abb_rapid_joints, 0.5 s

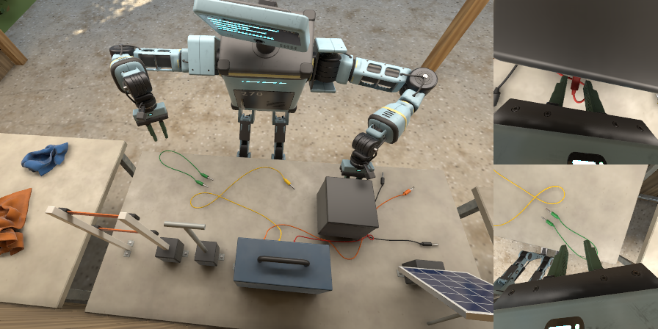R joints 64 92 -18 130 99 -86 16, 386 -383 231, 32 14 -94, 42 -91 0, 31. L joints 130 78 -120 124 67 -60 50, 458 379 55, 37 -2 -93, -3 -100 1, 31. Torso joints 425. Base. Camera 930 19 997, -50 -7 -86, -9 100 -2
T_ROB_R: MoveAbsJ [63.7,91.7,-17.7,130.0,99.3,-86.0,15.7], vmax, fine, tool0;
T_ROB_R: g_MoveTo 30.8;
T_ROB_L: MoveAbsJ [129.9,78.5,-120.5,124.0,66.5,-60.2,50.5], vmax, fine, tool0;
T_ROB_L: g_MoveTo 31.5;
Set_torso [424.9];
Set_base [0.0,0.0,0.0];

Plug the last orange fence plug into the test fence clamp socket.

T_ROB_R: MoveAbsJ [63.8,91.5,-17.6,130.0,99.2,-86.2,15.8], vmax, fine, tool0;
T_ROB_L: MoveAbsJ [134.4,86.4,-115.1,126.7,70.8,-69.4,50.4], vmax, fine, tool0;
Set_base [-0.1,0.0,0.0];
